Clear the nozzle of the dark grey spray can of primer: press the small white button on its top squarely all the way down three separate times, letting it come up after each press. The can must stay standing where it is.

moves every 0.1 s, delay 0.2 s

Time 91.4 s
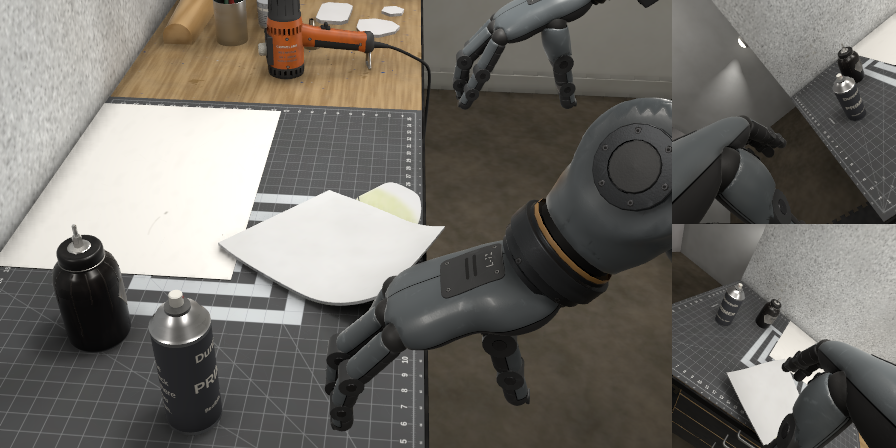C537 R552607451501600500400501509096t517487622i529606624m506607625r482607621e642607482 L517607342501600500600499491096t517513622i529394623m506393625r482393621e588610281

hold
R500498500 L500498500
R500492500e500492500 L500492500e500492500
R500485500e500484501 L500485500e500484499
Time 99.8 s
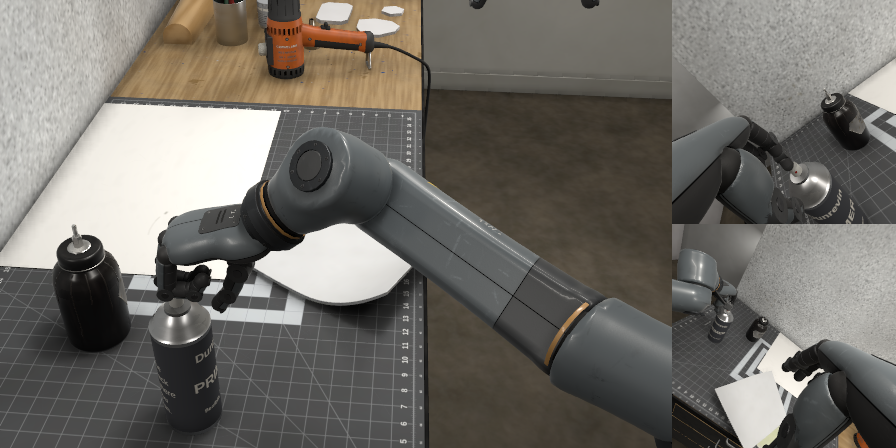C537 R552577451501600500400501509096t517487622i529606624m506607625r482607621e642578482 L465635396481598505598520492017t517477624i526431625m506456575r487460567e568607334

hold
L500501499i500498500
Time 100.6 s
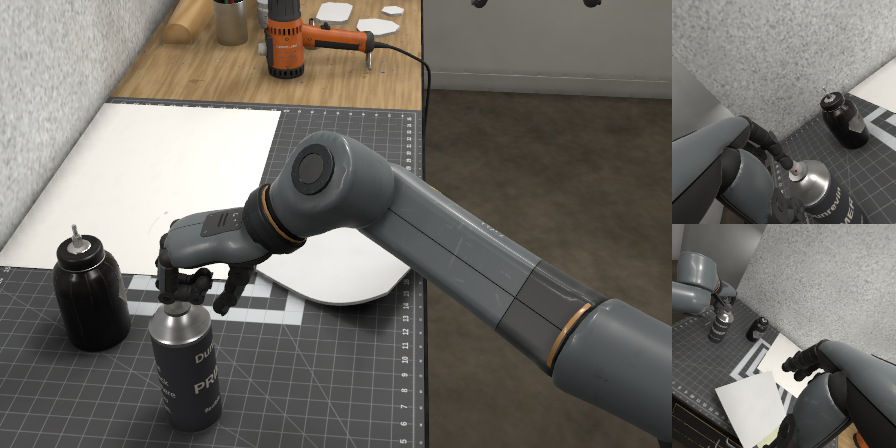C537 R553577450500600500400500509096t517487622i529606624m506607625r482607621e642577482 L465637396479598505597521492019t517477624i526428625m506456575r487460567e568607333

L496511500i500505500
L496504500i500505500
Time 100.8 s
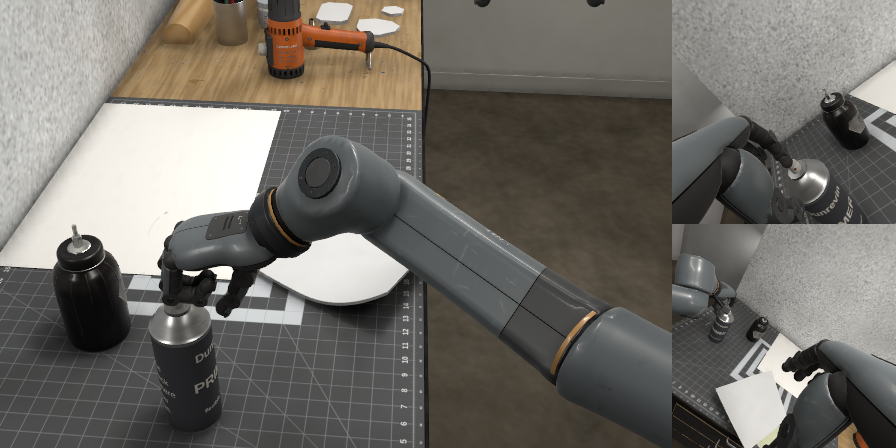C537 R553576450500600500400500509096t517487622i529606624m506607625r482607621e642577482 L466637396478597506597522492019t517477624i526426625m506456575r487460567e568607331

L497496501i500505500
L498490500
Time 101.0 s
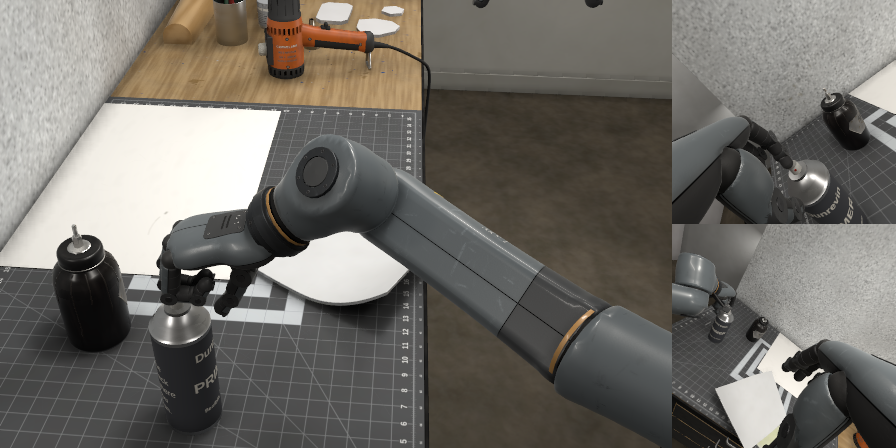C537 R552577450501600500400501509096t517487622i529606624m506607625r482607621e642578482 L465636396479598506597521492018t517477624i526429625m506456575r487460567e568607333

L500491500
Li500499500
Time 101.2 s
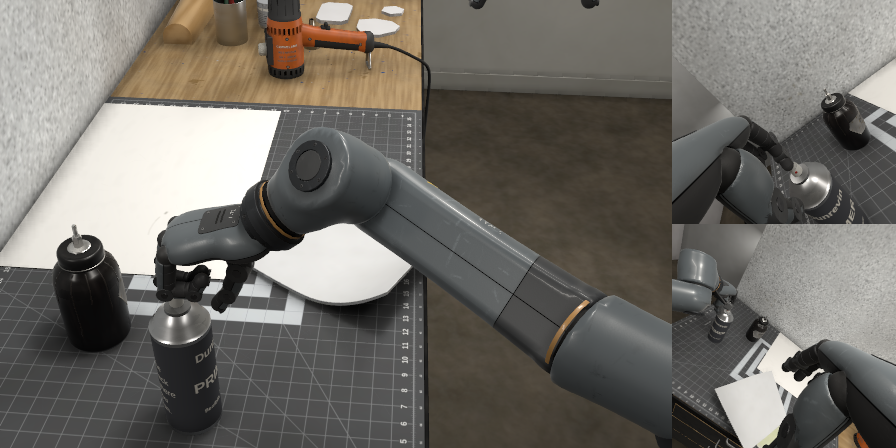C537 R552577451501600500400501509096t517487622i529606624m506607625r482607621e642578482 L464635396481598505598520491017t517477624i525432625m506456575r487460567e569606335

L501498500i500498500
hold
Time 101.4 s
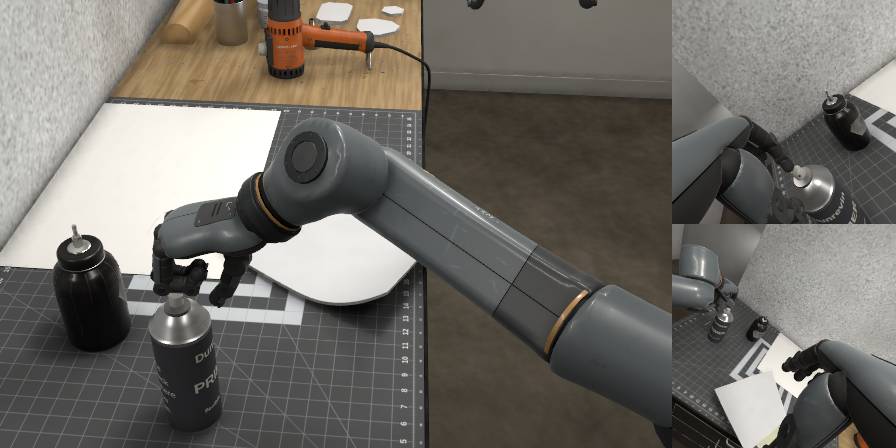C537 R552577451501600500400501509096t517487622i529606624m506607625r482607621e642578482 L465633396481598505598519492016t517477624i525432625m506456575r487460567e569606336

hold
L503490499t499503500i500497500
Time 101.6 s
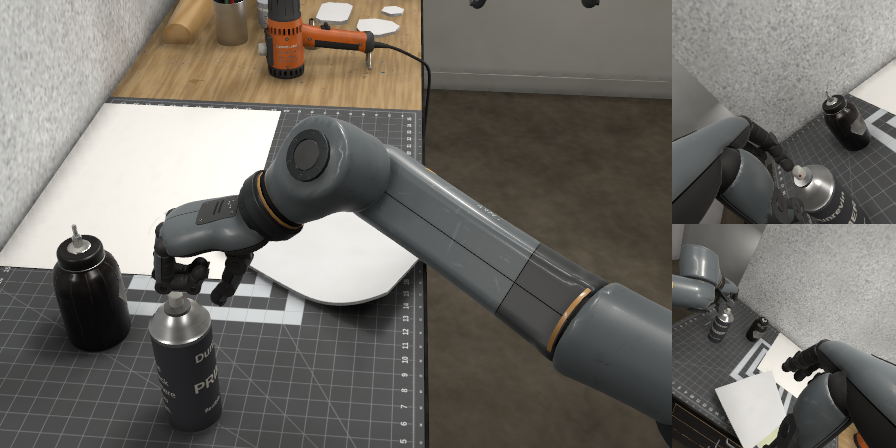C537 R552577450501600500400501509096t517487622i529606624m506607625r482607621e642577482 L465633396481598505598519492017t517477624i526431625m506456575r487460567e569606336

L506478498t500509500i501491500
L512470494t499514500i501486500
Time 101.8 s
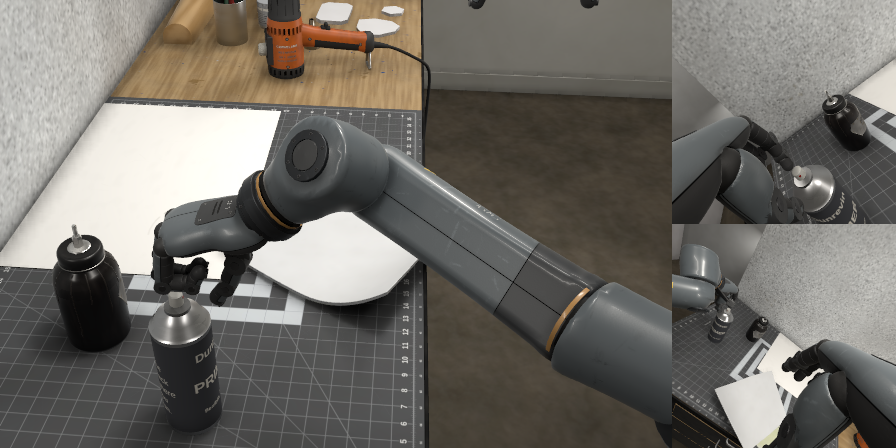C537 R552577451501600500400501509096t517487622i529606624m506607625r482607621e642577482 L465632396481598505598519492018t517478624i526430625m506456575r487460567e569605336

L518468490t500517500i502483500
L522470485t500518500i502483500e499481465
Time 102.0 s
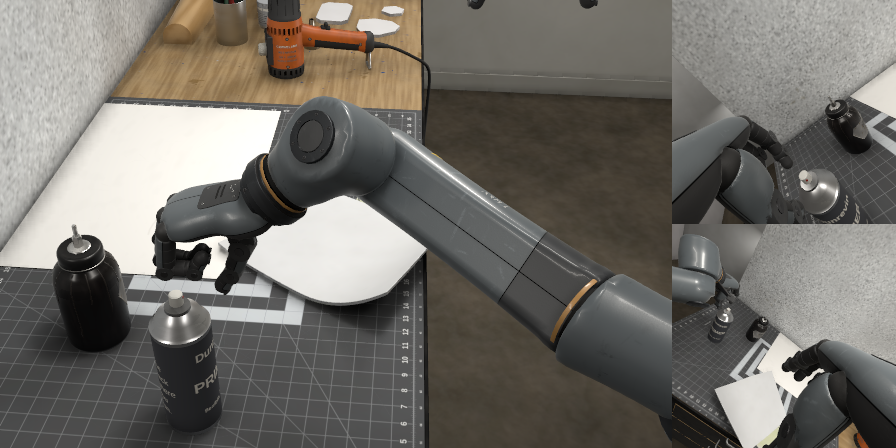C537 R552577451501600500400501509096t517487622i529606624m506607625r482607621e642577482 L466627396481598505598519491025t517482624i526425625m506456575r487460567e569603335

L525475482t500518500i501482500e501482462
L526481481t500518498i501486500
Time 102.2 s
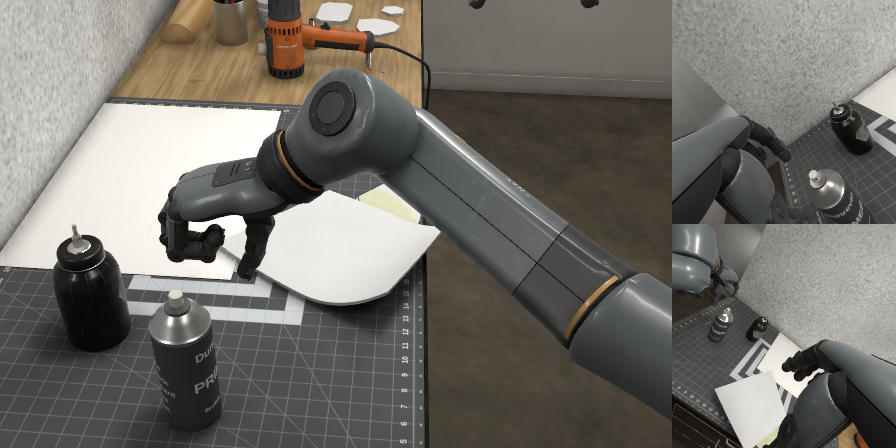C537 R552577451501600500400501509096t517487622i529606624m506607625r482607621e642578482 L472618392481598504598520492045t517495624i527411625m506456575r487460567e568598325

L526485482i501491499
L521490485i501495499
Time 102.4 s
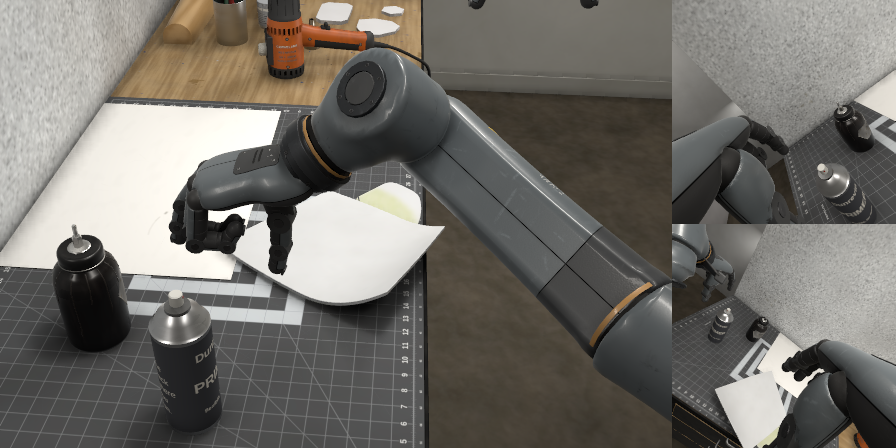C537 R552577450501600500400501509096t517487622i529606624m506607625r482607621e642578482 L476615389480598504598520492059t516504624i528402625m506456575r487460567e569596321

L515494489
L508498494
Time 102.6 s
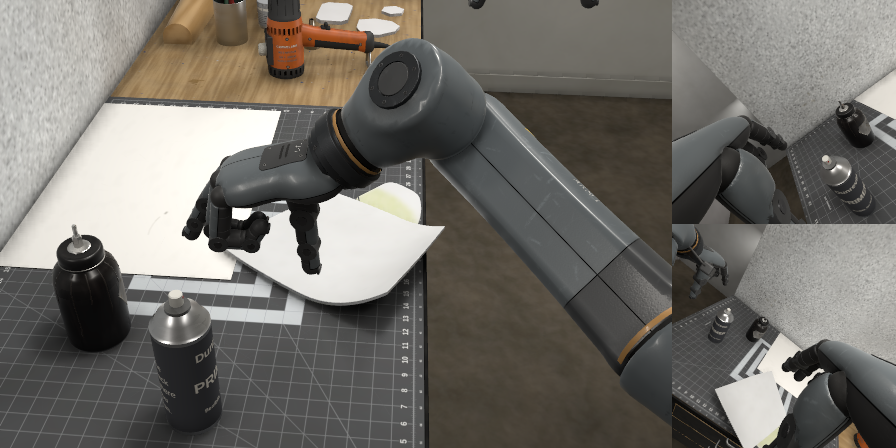C537 R552577450501600500400501509096t517487622i529606624m506607625r482607621e642578482 L483611385480598505598520492069t517512622i529397624m506456575r487460567e570594310

hold
hold
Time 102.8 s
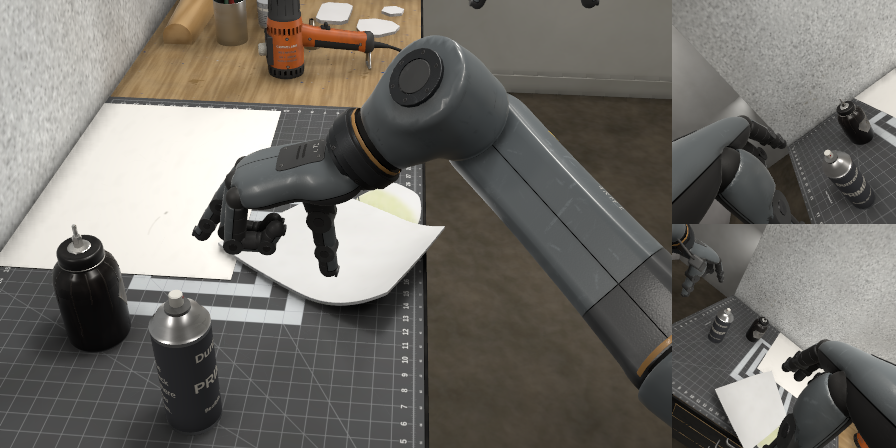C537 R552577450501600500400501509096t517487622i529606624m506607625r482607621e642578482 L485610383481598504598520492071t517513622i529395624m506456575r487460567e570594308

hold
hold
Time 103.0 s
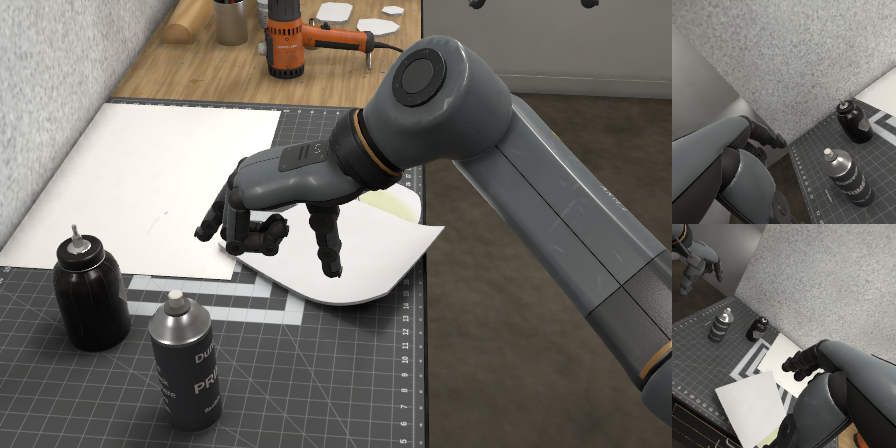C537 R552577451501600500400501509096t517487622i529606624m506607625r482607621e642578482 L485611383481598504598519492071t517513622i529395624m506456575r487460567e570594308

hold
hold
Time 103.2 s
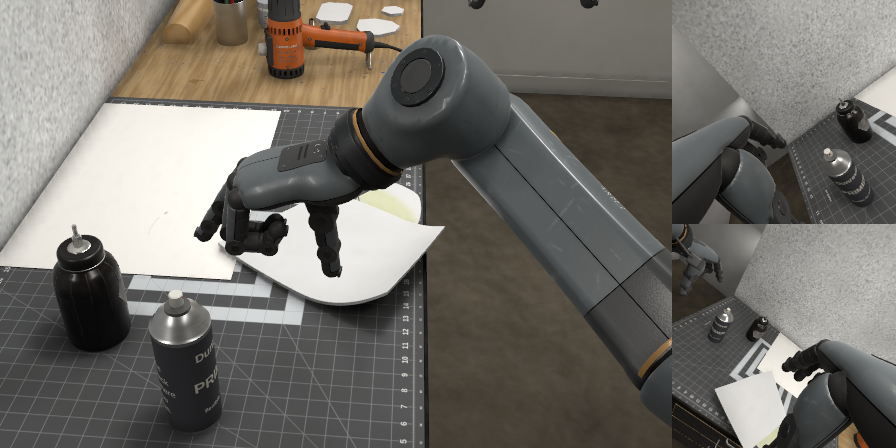C537 R552577451501600500400501509096t517487622i529606624m506607625r482607621e642578482 L485611383481598504598519491071t517513622i529395624m506456575r487460567e570594308

hold
hold
